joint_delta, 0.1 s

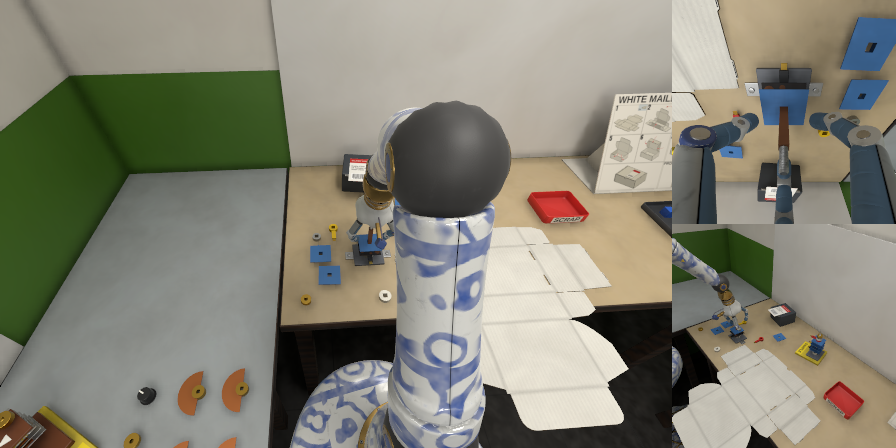R joints 1 19 -12 117 9 29 -68, 517 -91 91, 28 -5 -96, 63 76 14, 66, tips 0 -41 147, 36 20 147, -35 21 147. Torso joints 486. Base. Head -15 47. Camera 17 131 691, 66 -17 -73, -26 -97 0

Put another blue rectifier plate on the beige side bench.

R509521510511511467490501t500501500i500500500m500500500
